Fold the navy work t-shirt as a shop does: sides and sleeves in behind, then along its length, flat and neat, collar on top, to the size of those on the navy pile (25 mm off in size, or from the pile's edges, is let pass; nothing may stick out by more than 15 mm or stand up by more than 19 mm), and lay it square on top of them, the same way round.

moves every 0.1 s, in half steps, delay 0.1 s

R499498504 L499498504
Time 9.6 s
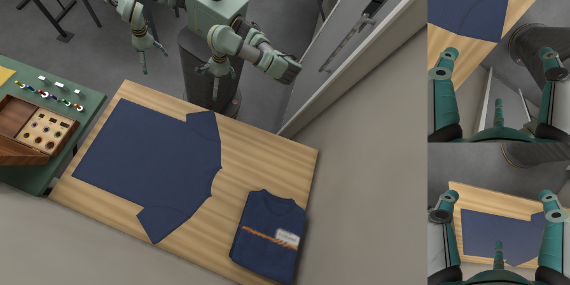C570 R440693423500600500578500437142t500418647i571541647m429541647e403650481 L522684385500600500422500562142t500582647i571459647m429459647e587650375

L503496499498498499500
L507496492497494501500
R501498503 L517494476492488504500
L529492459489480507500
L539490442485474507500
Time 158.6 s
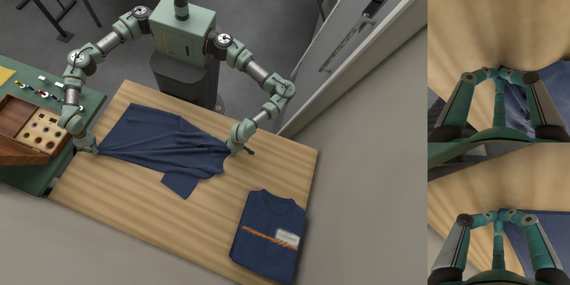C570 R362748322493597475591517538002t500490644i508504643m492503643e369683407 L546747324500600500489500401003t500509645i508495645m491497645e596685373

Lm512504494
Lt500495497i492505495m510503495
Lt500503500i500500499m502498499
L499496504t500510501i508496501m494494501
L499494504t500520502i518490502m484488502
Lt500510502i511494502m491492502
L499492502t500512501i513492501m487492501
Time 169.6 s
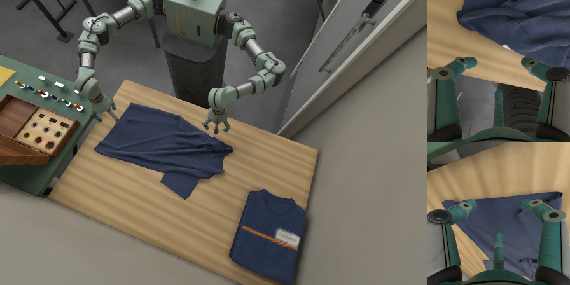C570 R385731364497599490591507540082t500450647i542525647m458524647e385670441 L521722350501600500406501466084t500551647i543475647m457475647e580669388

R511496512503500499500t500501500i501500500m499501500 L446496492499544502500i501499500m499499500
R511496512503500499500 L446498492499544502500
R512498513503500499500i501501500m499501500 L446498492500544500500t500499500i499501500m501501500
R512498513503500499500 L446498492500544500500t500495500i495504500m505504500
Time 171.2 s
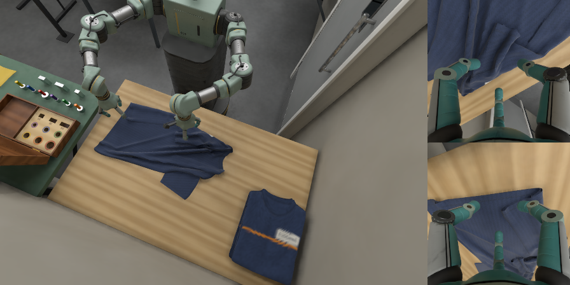C570 R393732371499600497592502540075t500455647i539522646m461523646e383668443 L484724343500600500423500563071t500544646i538478647m463479647e544665381

R512502515503500499500 L447506494500542500500i501500500m499499500
R512502515503500499500t500501500 L447508494500542500500
R512502513t500500501 L449508495500542500500i499500500m501501500
R511502512503500499500t500504500i495497500m505497500 L453508496497538501500t500499500m500501500
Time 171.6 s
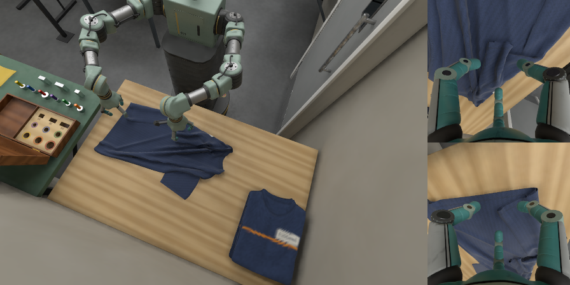C570 R395732373500600498592501540073t500456646i539522646m461522646e383669443 L475725342500600501441500581073t500544646i539478646m462478647e533666382

R511502510t500500501i500499500m501500500 L459506496497534501500
R509502510t500501500i500499500 L466504499498528499500
R507500509502500501500i501501500m499501500 L473504499500522500500i499501500m501500500
R506500506 L481502500500516500500
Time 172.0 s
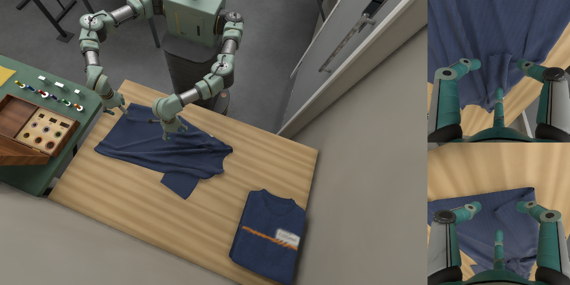C570 R396733374500600500592500540070t500457647i537521646m463522646e382669444 L468727341500600500457500590071t500544646i538478647m462478647e525667383

L489502500
L496500501500506500500
R503498503
hold
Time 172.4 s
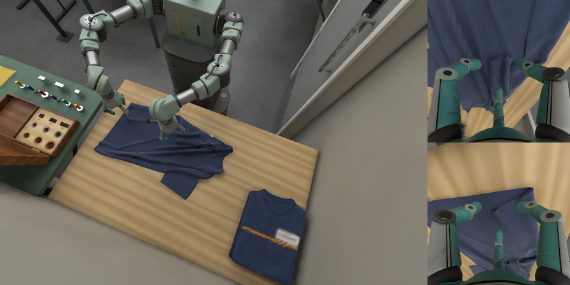C570 R396733374500600500592500540070t500457647i537522646m463522646e382669444 L466727340500600500460500592070t500544646i537479647m463478647e523667383

hold
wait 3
L505498504
R504496501
hold
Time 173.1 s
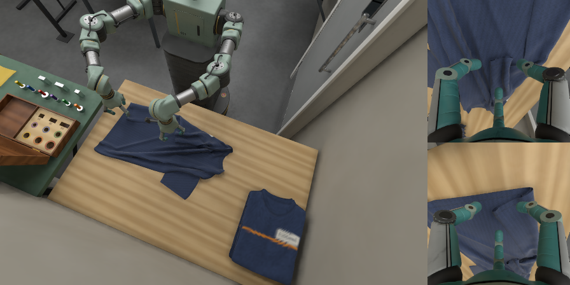C570 R396734374500600500592500540070t500457647i537522646m463522646e382669444 L467727340500600500460500592070t500544646i537479647m463478647e523667383

hold
L503496503
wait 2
R504500501t500501500i499499500m501499500 L504502501t500498500i497502500m503502500
R504502499t500504500i497498500m503498500 L507506498t500494500i492504499m508505499
